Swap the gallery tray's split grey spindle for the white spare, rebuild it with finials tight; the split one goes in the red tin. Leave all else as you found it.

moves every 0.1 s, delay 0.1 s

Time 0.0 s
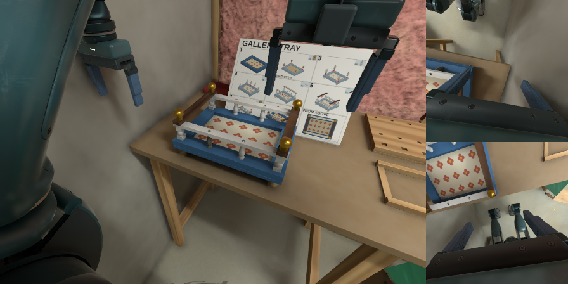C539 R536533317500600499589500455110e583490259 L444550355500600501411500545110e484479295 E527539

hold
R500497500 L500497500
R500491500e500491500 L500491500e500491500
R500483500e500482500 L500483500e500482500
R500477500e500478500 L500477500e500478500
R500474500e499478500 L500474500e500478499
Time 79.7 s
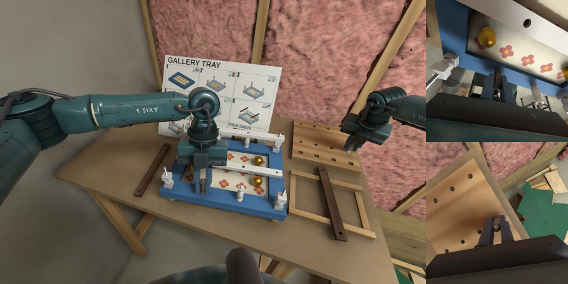C541 R618610368518595523579500439015e610539282 L494598318499594467600499494014e422544315 E507541

R498475499e503484497 L500483500e499496500
R489473496500498501500 L499476501500499500500e497486500
R478479492499495501500 L495474503501498500500e497483500
R466483486499494500500 L488474506502497501500
R456485483500494500500 L481476508503495501500
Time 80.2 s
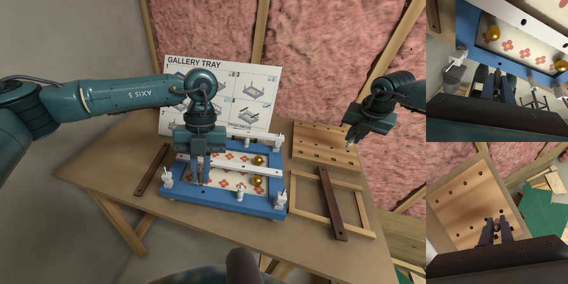C541 R609598365516596524583500444014e613531278 L491586319499595469600500497014e419538314 E507541

R451488481500494500500 L475478510503495501500
R450490481499495500500 L472481512503496501500
R451491481499496500500 L471484513502496501500
R449492480500496501500e495489503 L471486513502496501500
R449493480500496501500 L470487514502496501500
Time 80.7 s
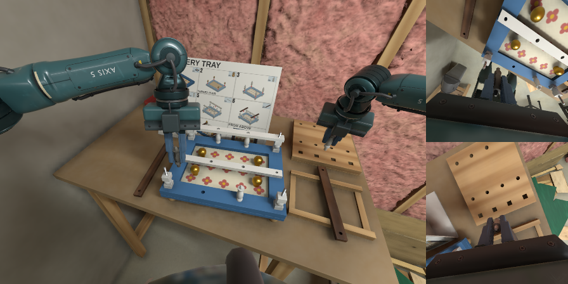C541 R584592355515596525587500451014e614527277 L478576325500596473600501505014e410534310 E507541

R450493481499496500500 L469488513502496501500
R450494481499496500500 L469490514502497501500e480490487
R450494481500496501500 L468491514502497501500e481486486
R450494481500496501500 L468491514502497500500e483490487
R450495480499496500500 L469492513502497500500
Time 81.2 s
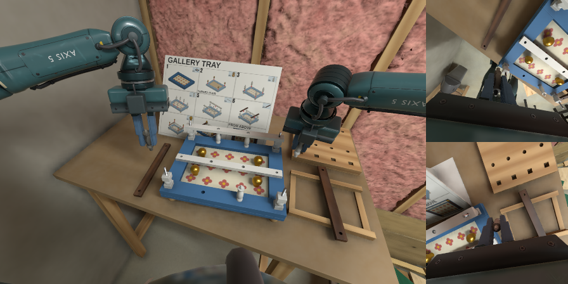C541 R554589343512596526591500458014e606521283 L459570333501597477599502512014e397528302 E507541

R449496480499496500500 L468494514502496501500
R450497481500496500500 L468494514502496501500
R450497481500496501500 L468494514502497501500
R450497480500496501500 L468496514503497501500
R450498480500496500500e462494516 L468498514503496500500
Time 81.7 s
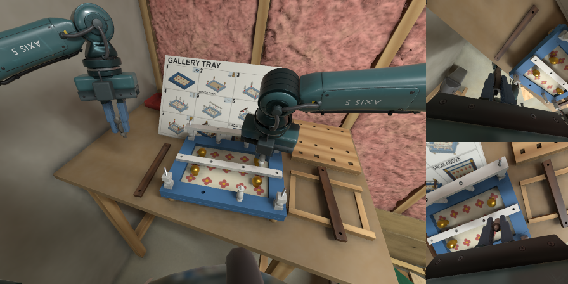C541 R526587332510596527594500465014e591519293 L441567341502598482598502519014e390528296 E507541

R450499481500496500500e461494514 L467499514502496500500
R449500481500495500500e460497513 L467501514502496501500
R451502481500494501500e460499511 L469504514503495501500
R456506482500493501500 L471508513504494500500
R463509485500493500500 L474512511504494500500
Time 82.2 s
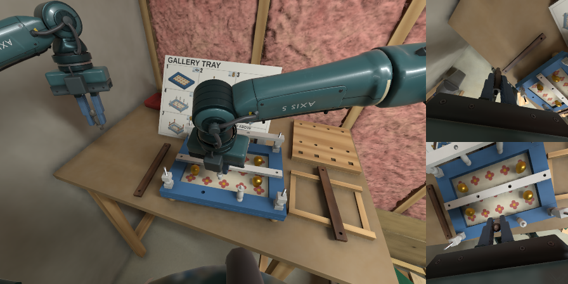C541 R499588321507596528597500475014e569517300 L424568349503599487596501528014e386530292 E507541

R478513492500495500500 L483513508503495501500
R492515497 L492512504502497501500
R499510500 L498507502
R500505500 L499503500
R500502500 L499502500
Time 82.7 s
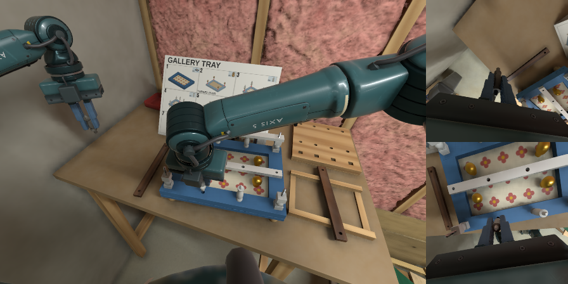C541 R493593319506596528598500479014e563520301 L419573351503599490594500533014e384532290 E507541

hold
R501501500
hold
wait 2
R500501501
R500503501
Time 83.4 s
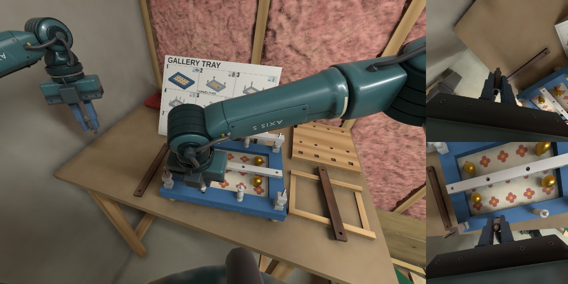C541 R493594319506596528598500479014e563520301 L419574351503599490594500533014e384532290 E507541

R500505501501500499500
R500505500
R500505500500500500500
R500505500
R500506500
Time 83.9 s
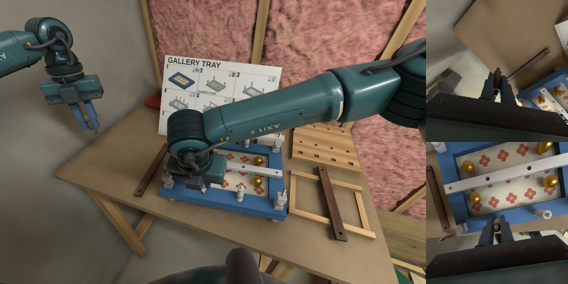C541 R493596319507596529598500479014e562522302 L419573351503599490594500533014e384532290 E507541

R500508500
R500500500
hold
hold
hold
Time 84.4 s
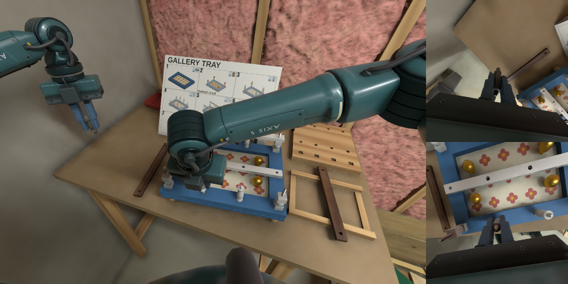C541 R493596319507596529598500479014e562521301 L419573351503599490594500533014e384532290 E507541

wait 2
R500501500
R500503500
R500505500
R500507500
R500506500
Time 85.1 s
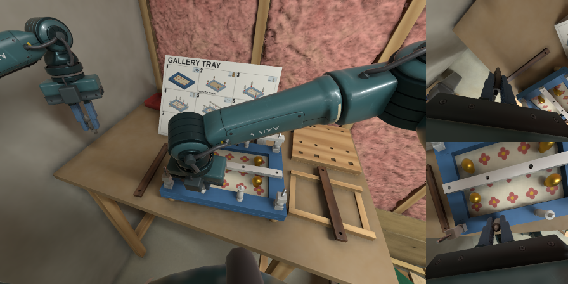C541 R493598319506596529598500479014e562523302 L419574351503599490594500533014e384532290 E507541

R500505500
R500504500
hold
hold
R501500500500500500510
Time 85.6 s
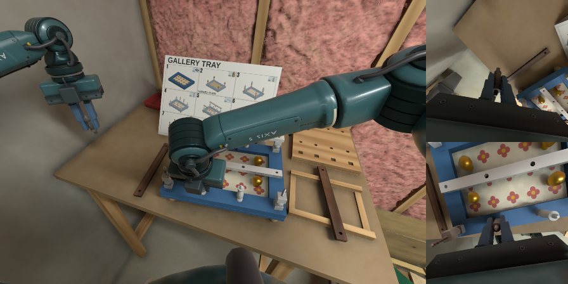C541 R493599320507596529598500479014e562523302 L419573351503599490594500533014e384532290 E507541

R501500500500500500509
R500500500
hold
R500499500
R500489500
R500475500500500500519
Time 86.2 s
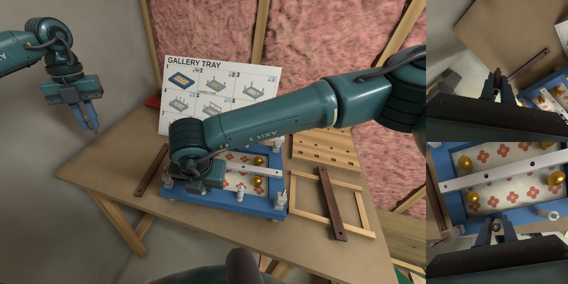C541 R493599319507596529598499479023e562522302 L419574351503599490594500533014e384532290 E507541

R507468500499500500500
R516467499497500501500
R530474499495500501500
R543482499495500501500
R550489499495500501500
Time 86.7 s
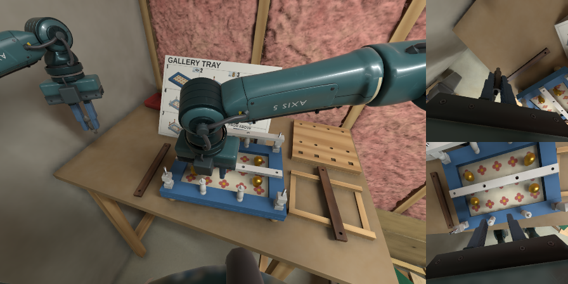C541 R501584319506597525598500479042e572516299 L419574351503599490594500533014e384532290 E507541

R551493499495500501500
R551497499496500500500
R552500499496500500500e545503475
R553503499496500500500
R552504499496500500500
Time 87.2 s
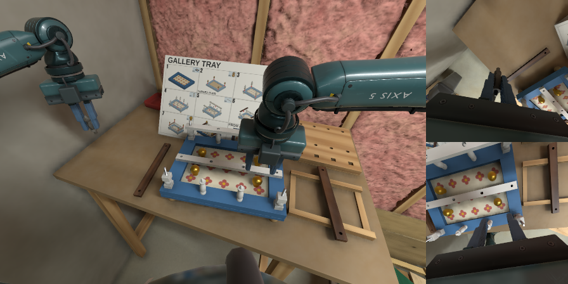C541 R532581319503599516598500479042e604518284 L419574351503599490594500533014e384532290 E507541

R551506500496500500500
R551508499496500500500
R551510499496500500500
R550512499496500501500e525511469
R548517499496500501500e520511472
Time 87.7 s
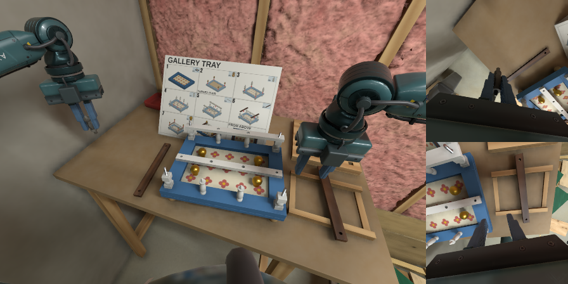C541 R558584318502600509598500480042e619524271 L419573351503599490594500533014e384532290 E507541

R546521499496501500500e516512476
R535524499495501500500e509511486
R522524500496500501500
R511516500498500500500
R503506500499500500500
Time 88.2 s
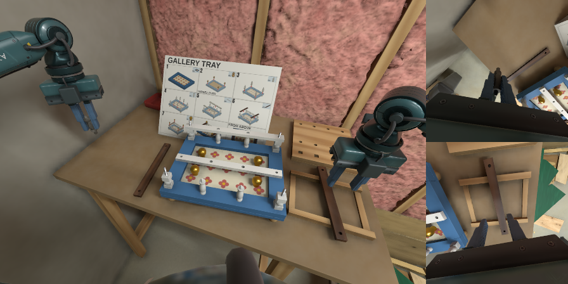C541 R579596318500600501598500480042e626530260 L419574351503599490594500533014e384532290 E507541

R500501500
hold
hold
B501503494
B503508480
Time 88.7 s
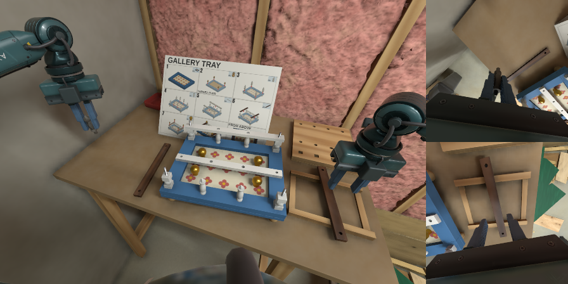C541 R579598318500600500598500480042e626531260 L419573351503599490594500533014e384532290 E507541

B506514464
B509519450
B511523440
B512525435
B512526432
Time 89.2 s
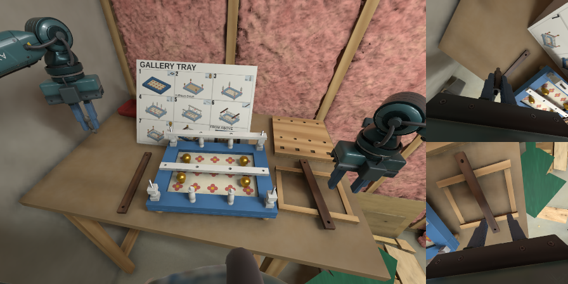C541 R579597318500600500598500480042e626531260 L419573351503599490594500533014e384532290 E507541

B512525435
B511522441
B508518452
B506513465
B503508480
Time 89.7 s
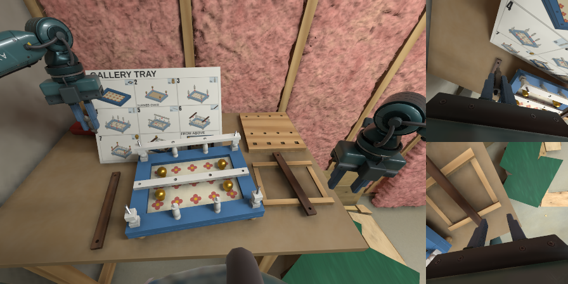C541 R579598318500600500598500480042e627531261 L419574351503599490594500533014e384532288 E507541

hold
hold
hold
hold
hold
hold
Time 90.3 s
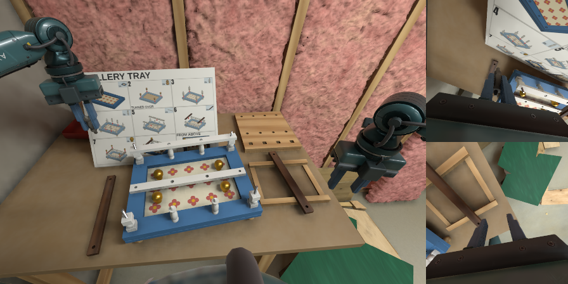C541 R579597318500600500598500479042e626531260 L419573351503599490594500533014e384532290 E507541

L484501504501504500500
L467503509502509500500
L457504513503512500500
L452504516505513500500
L450505519507512501500
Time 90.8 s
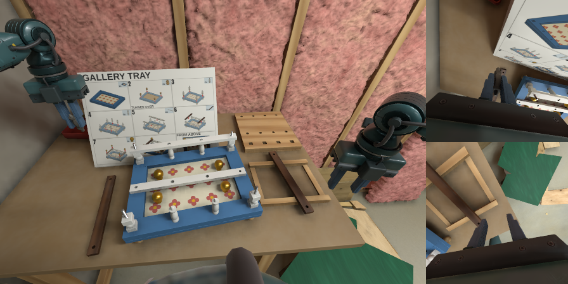C541 R579597318500600500598500480042e626531260 L401575357502600495599499517014e382533287 E507541

L451505523508511501500
L454505528511509502500
L458506534515507502500
L463506541521503503500
L469507547525499503500
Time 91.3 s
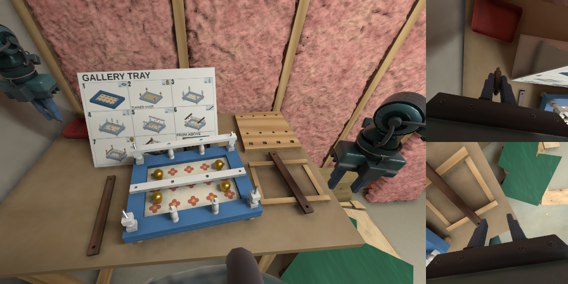C541 R579597318500600500598500480042e626531260 L379578371501599515600499502014e383534289 E507541

L476509549527496502500
L483513549529495502500
L489521545529495502500
L494530538527496502500
L497539529524499501500
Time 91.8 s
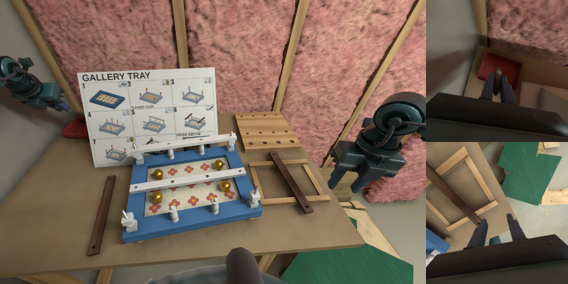C541 R579597318500600500598500480042e626531260 L368586397494579560600500510014e383541289 E507541

L501543520520501501500
L502538512515502501500
L503529507510502501500
L502517503506501501500
L501508501
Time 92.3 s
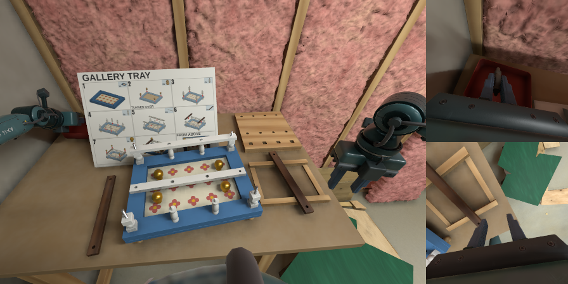C541 R579597318500600500598500480042e626531259 L368605405493558581600500508014e384554288 E507541

L501504500
hold
L501501500
hold
L500501500
hold
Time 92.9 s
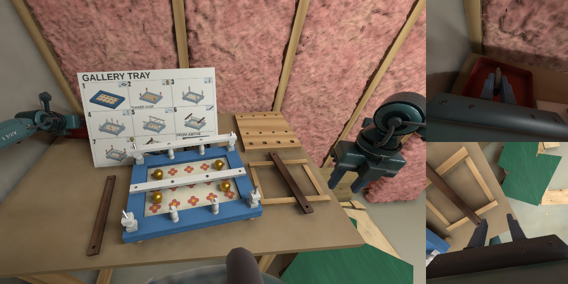C541 R579597318500600500598500480042e626531260 L368607405493558581600500508014e385555288 E507541

hold
hold
L500501501498500500500
L501504502495500500500
L501505501494500499500
L501505500
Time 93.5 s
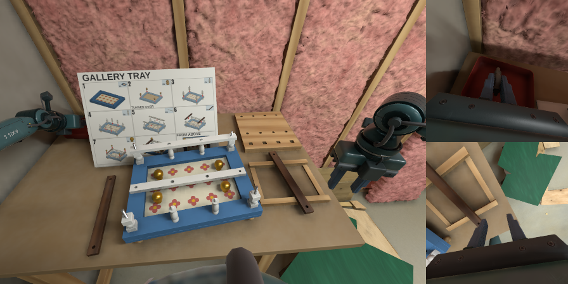C541 R579597318500600500598500480042e626531260 L368607405494561579600500508014e386555290 E507541

L500505500
L500506500
L500506500
L500505500
L500505500
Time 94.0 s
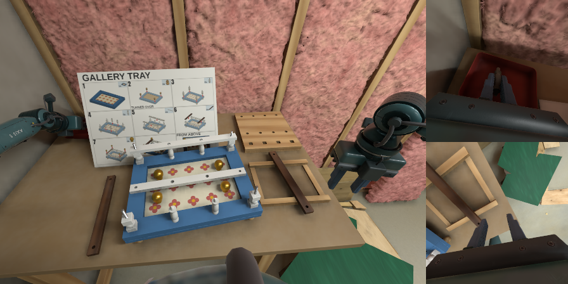C541 R579597318500600500598500480042e626531260 L369611405494563577600500508014e388557292 E507541

L500505500
L500505500
L500506500
L500505500
hold
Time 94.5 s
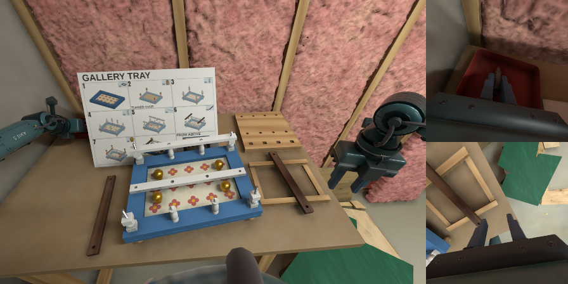C541 R579597318500600500598500480042e626531260 L369614405494563577600500508014e390559292 E507541

hold
L500500500500500500510
L500500500500500500509
hold
hold
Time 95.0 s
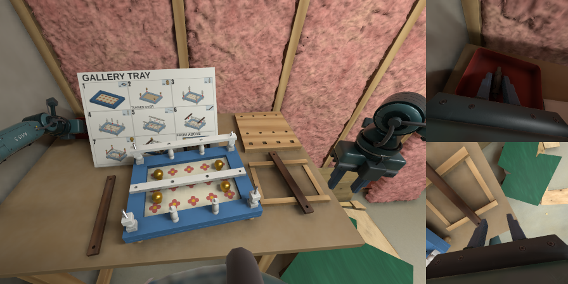C541 R579597318500600500598500480042e626531260 L369614405494563577600500508023e390559292 E507541

L500496499
L500484496
L500471494499500500517e484477489
L500460492496499499500
L500455490491498499500
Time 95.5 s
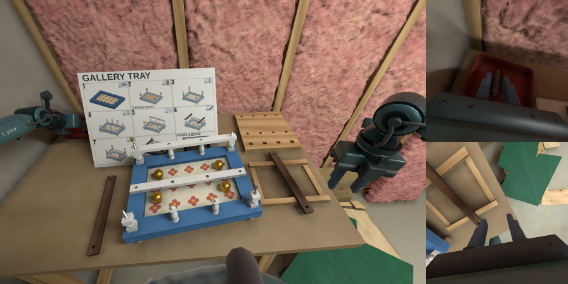C541 R579598318500600500598500480042e626531260 L369602403494565576600499508034e384550289 E507541

L500454487486498499500
L501456482482499498500
L504463473478502498500
L509471464475504498500
L514481457473505498500
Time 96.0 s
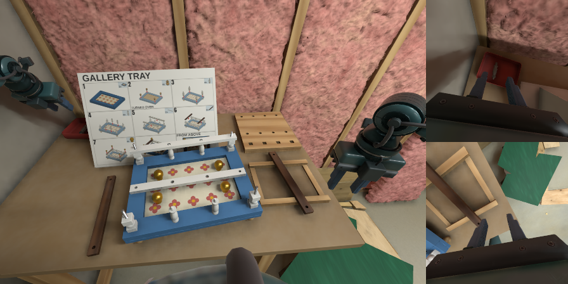C541 R579598318500600500598500479042e626531260 L370581390496587549600500507040e383538289 E507541

L519489453473505498500
L526494453474503498500
L532496456476501498500
L539496462480498498500
L543496469485494498500
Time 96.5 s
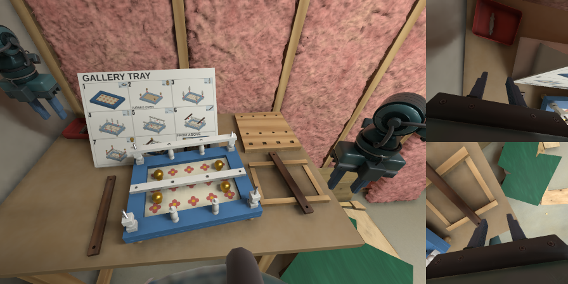C541 R579598318500600500598500480042e626531260 L385577366500600507600500505040e382533288 E507541

L547496475489491498500
L550496480492489498500
L552496484494488498500e505495506
L549495487495489499500
L544496490496490499500
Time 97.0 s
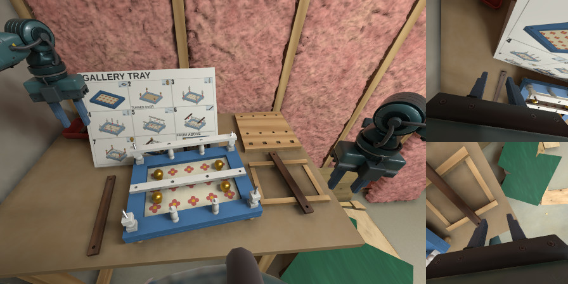C541 R579597318500600500598500480042e626531260 L411574355502600493597500525040e383531289 E507541

L534497493497492499500
L517499496498495499500
hold
L501500500
hold
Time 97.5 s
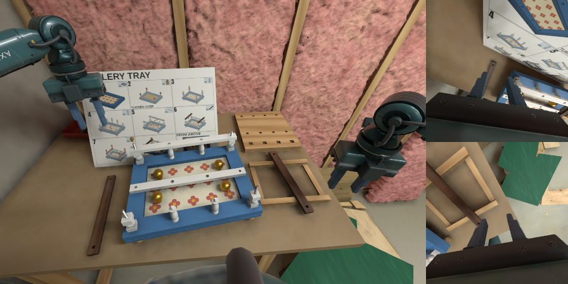C541 R579597318500600500598500480042e626531260 L420573353504599490595500533040e385531291 E507541

hold
hold
B499498506
B497493518
B495486534
B493481549
